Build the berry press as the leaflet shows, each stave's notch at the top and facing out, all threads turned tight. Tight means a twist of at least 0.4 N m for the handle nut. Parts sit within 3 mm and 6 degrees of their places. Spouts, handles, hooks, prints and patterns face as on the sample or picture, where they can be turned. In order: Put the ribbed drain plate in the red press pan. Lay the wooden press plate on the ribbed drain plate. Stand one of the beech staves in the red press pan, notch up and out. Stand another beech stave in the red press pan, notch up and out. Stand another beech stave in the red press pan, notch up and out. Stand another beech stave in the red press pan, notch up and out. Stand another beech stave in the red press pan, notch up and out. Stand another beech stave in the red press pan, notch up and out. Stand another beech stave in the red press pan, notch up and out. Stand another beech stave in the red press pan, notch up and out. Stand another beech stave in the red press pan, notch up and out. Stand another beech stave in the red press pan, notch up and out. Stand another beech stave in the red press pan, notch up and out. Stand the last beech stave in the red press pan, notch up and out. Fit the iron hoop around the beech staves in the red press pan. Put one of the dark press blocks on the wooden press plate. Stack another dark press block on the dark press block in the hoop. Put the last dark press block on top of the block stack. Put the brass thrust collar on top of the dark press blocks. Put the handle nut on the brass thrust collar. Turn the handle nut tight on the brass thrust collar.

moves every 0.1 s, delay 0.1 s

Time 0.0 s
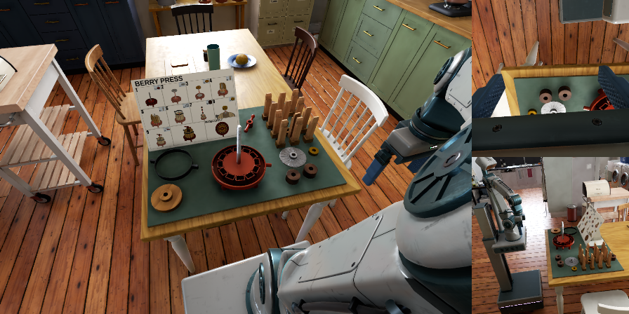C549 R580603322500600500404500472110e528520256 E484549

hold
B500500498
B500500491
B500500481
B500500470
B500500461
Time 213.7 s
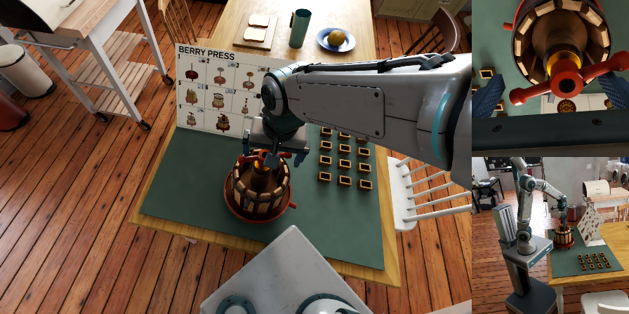C561 R517623312503600502402503522110e545518246 E552561

R523499459500517501500
R534499471500517500500
R538499489500517500500
R537500506500518500500
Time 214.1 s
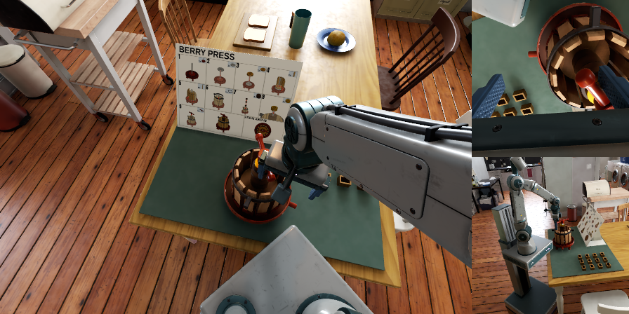C560 R527623298502600502411501545110e541515227 E552561

R526500523500518500500
R511500533500517500500
R491499535500517500500
R475499532500518500500
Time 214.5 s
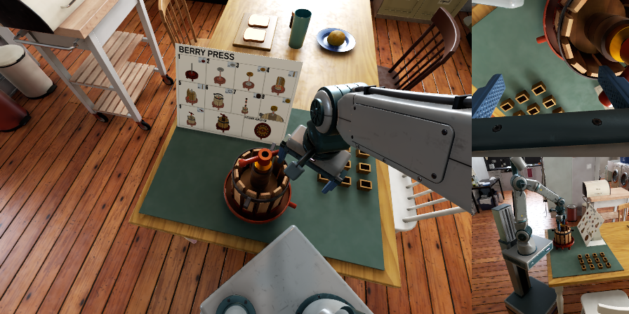C561 R535623307502600502425501566110e543515232 E552561

R460499519500518500500
R451499505500518500500
R450499486501517500500
R457499475501516501489
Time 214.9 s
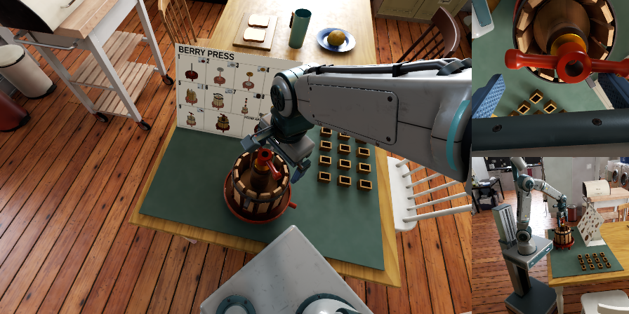C561 R519622313503600501444501583110e545517243 E552561

R477500486500510501500
R497500506500504501461
R509501521
R510500521
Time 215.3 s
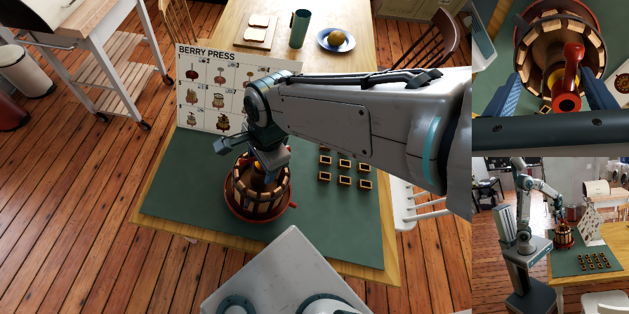C561 R511622310502600502454499589066e543517242 E552561

R506499512500500500500
hold
hold
R500500500
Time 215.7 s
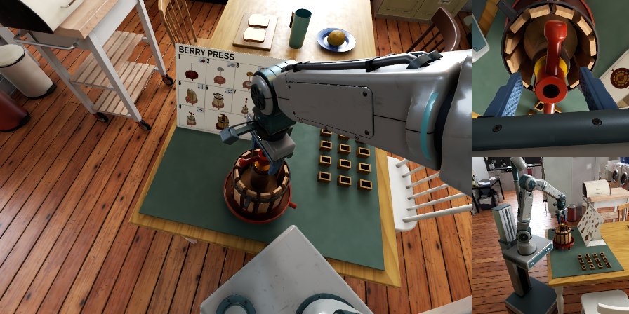C561 R513622315502600502454500589066e544518247 E552561

R500500500500500500489
R501500501
R501500500500500500460
R501500500500500500460
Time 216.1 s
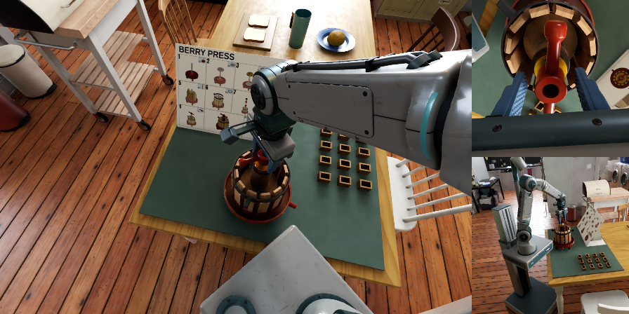C561 R514622315502600502454500589041e544518247 E552561

R500500500500500500468
hold
R500500500500497500500
R500500500500478500500
R500499500500460500500
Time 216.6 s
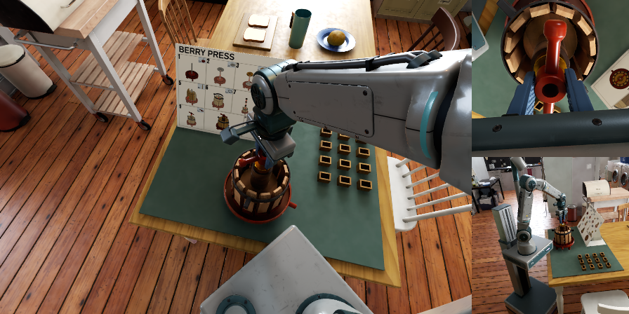C561 R514622315502600502451500587032e544518247 E552561

R500498500500461499500
R500496500500473499500
R501496500500487500500
hold
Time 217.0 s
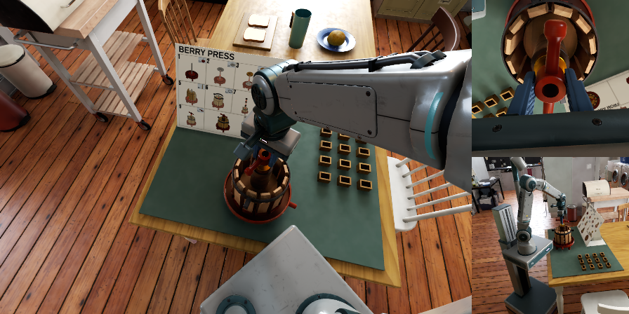C561 R514622315502600502416501555032e545518247 E552561

hold
hold
R500495500500477499500
R500495500499455499500
R500495500499443499500
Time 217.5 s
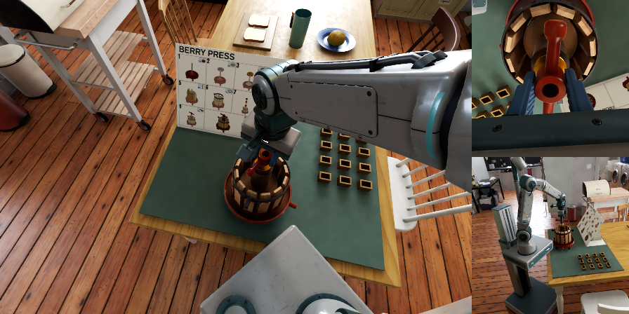C561 R514622315502600502411501545032e545518247 E552561

R500495500500443499500
R501499499500443499500
R501500499499446499500
R500499499499465500500
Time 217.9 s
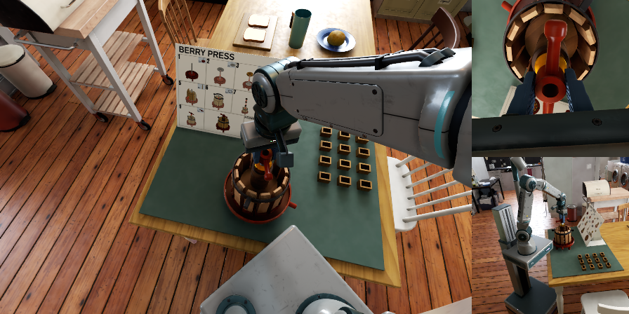C561 R514621315502600502406503467032e547518247 E552561

R500499500500485500500
hold
hold
R500500500500519500500
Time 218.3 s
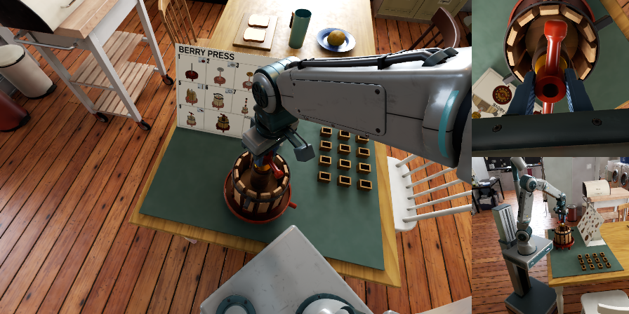C561 R514621315502600502421503439032e547518247 E552561

R500500500500537500500
R500499500500545501500
R500499500501545501500
R500499499501546501500
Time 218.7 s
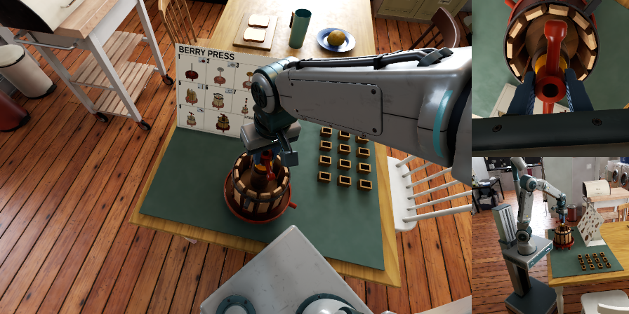C561 R514621315502600502403503475032e547518247 E552561

R500499499500543500500
R500501500500528500500
R500504501
R500505500
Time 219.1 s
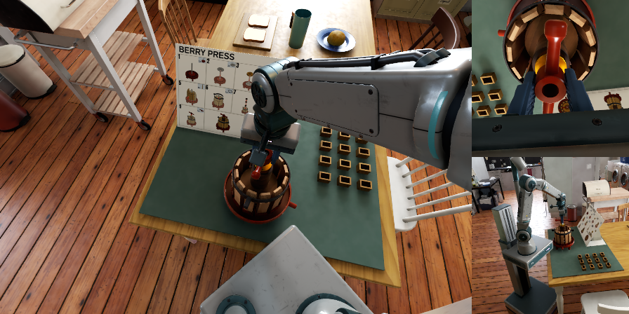C561 R514621315502600502405502530032e545518247 E552561

R500504499
R500504500
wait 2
R500500500500498500500
R500496500500493500500
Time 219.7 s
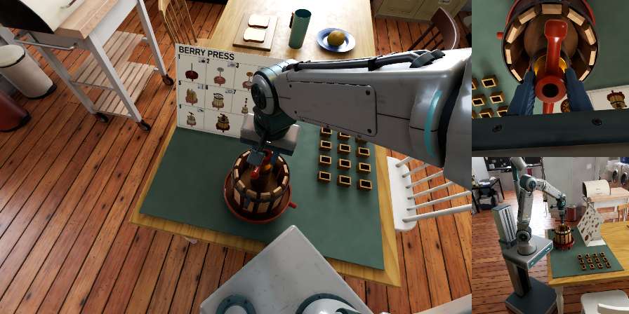C560 R513622315502600502405501531032e545518248 E552561

R500495500500474499500
R501495500500458499500
R501495500499465499500
R501496499499484499500
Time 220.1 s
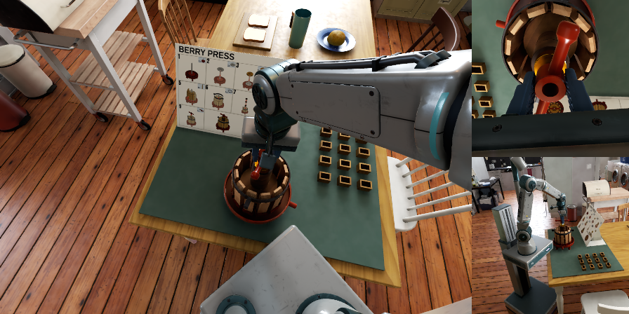C561 R514622315501600502400501502033e546518246 E552561

hold
hold
R499500500500484500500e505501502
R500500500500468500500
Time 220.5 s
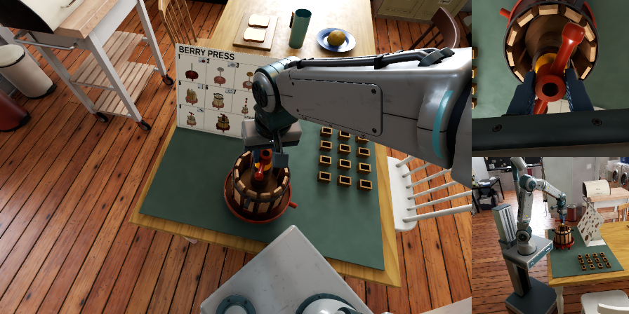C561 R514621315502600502401502487033e546518247 E552561

R501499500500460500500
R500499499500462499500
R499501499500475499500
R500504500500490500500
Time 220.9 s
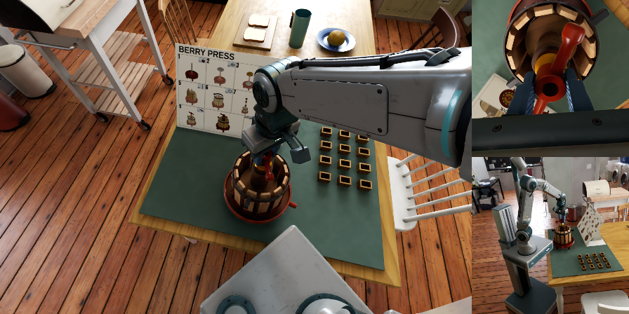C561 R514621315502600502419503442033e548518247 E552561

R501505500
R501506500500504500500
R501506500500523499500
R500506500500544499500
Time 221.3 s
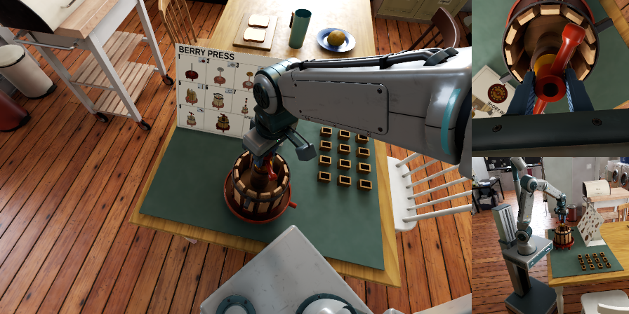C560 R513622315501600501423502436033e549518249 E552561

R500506500500557499500
R501506500500556500500
R501506500501537500500
hold
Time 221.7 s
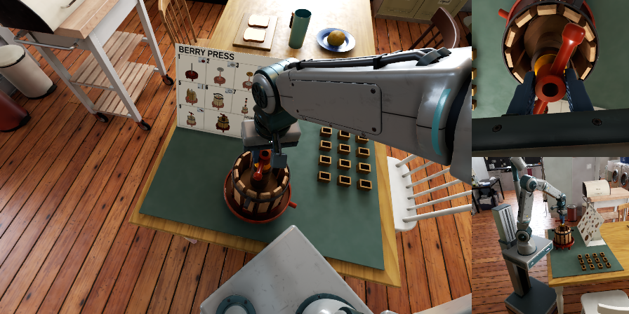C560 R513622315502600501400502497033e547518248 E552561

R501505500500504499500
hold
hold
R500503500500500499522
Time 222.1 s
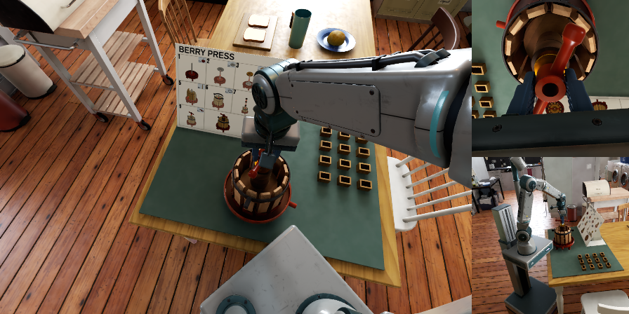C560 R513622315502600502401501511033e546518247 E552561

R500501500500500499540
R500500500500500499540
R501499499500501500538
hold
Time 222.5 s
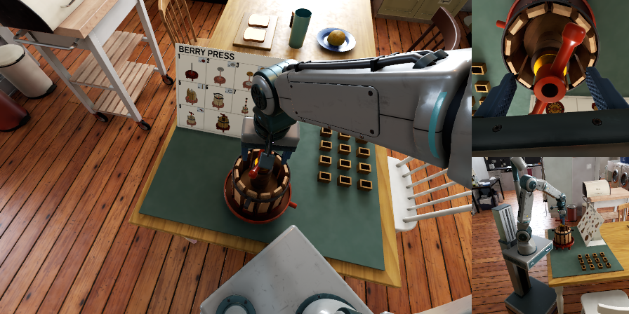C561 R514622315502600502401502511081e546518247 E552561

R500500500
hold
R503500503500499500500
R517500518500494500500
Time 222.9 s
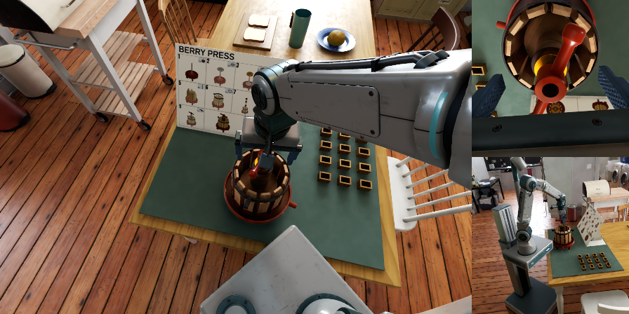C561 R514622315502600502401502511110e546518247 E552561

R532500533500489500500
R542501534500487500500
R544501522500486500500
R542500502500486499500
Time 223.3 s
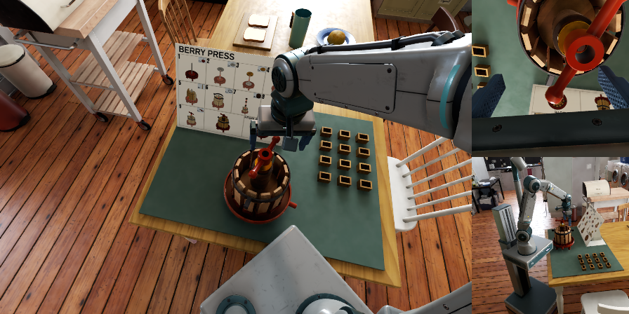C561 R524622325502600502400502499110e551520253 E552561

R537500486500486499500
R523501472500486499500
R507500466500486500500
R488500466500486500500
